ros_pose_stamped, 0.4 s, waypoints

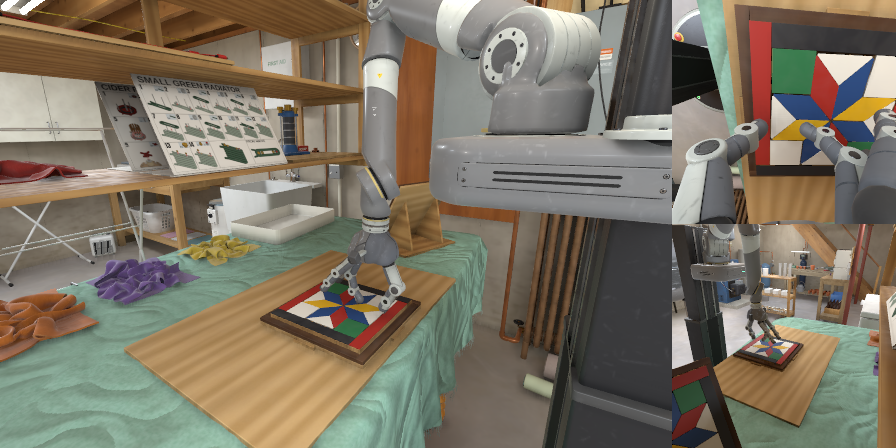R 344 -71 874, 4 0 -100, 100 -8 4, 43, tips 0 -34 176, 30 117 163, 0 32 178, -30 118 163. Base. Camera 37 599 1259, 50 -83 -26, -86 -51 -2
pose: {position: {x: 0.3436, y: -0.0707, z: 0.8745}, orientation: {x: 0.736, y: 0.677, z: 0.015, w: 0.017}}
gripper: {position: 0.0427}
thumb: {thumb_x: 0.0000, thumb_y: -0.0340, thumb_z: 0.1756}
index: {index_x: 0.0303, index_y: 0.1174, index_z: 0.1629}
middle: {middle_x: 0.0000, middle_y: 0.0320, middle_z: 0.1782}
ring: {ring_x: -0.0303, ring_y: 0.1177, ring_z: 0.1627}
base: {forward: 0.0000, left: 0.0000, turn_left: 0.000}

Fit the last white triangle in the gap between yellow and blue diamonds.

pose: {position: {x: 0.3629, y: -0.0689, z: 0.9447}, orientation: {x: 0.736, y: 0.676, z: 0.015, w: 0.016}}
gripper: {position: 0.0707}
thumb: {thumb_x: 0.0000, thumb_y: -0.0486, thumb_z: 0.1756}
index: {index_x: 0.0303, index_y: 0.1245, index_z: 0.1569}
middle: {middle_x: 0.0000, middle_y: 0.0451, middle_z: 0.1782}
ring: {ring_x: -0.0303, ring_y: 0.1234, ring_z: 0.1581}
base: {forward: -0.0002, left: 0.0000, turn_left: 0.000}
